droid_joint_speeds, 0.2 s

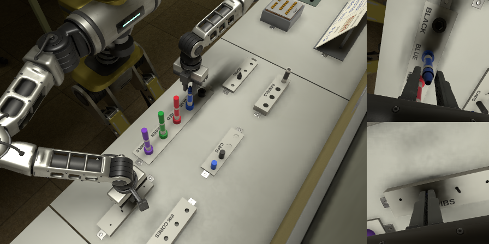R joints 89 73 -114 111 -99 68 -140, 370 -348 35, 0 0 -100, -1 -100 0, 3. L joints 96 26 -105 127 -93 77 15, 295 58 116, 0 0 -100, 100 8 0, 26. Torso joints 363. Base. Camera 667 -479 906, -33 43 -84, 80 60 0

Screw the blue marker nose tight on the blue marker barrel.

[0.00, 0.00, 0.00, 0.00, 0.00, 0.01, 0.00, 1.00, 0.04, -0.02, -0.03, -0.02, 0.05, -0.02, 1.96, 0.77, -0.002, 0.000, 0.000, 0.00]
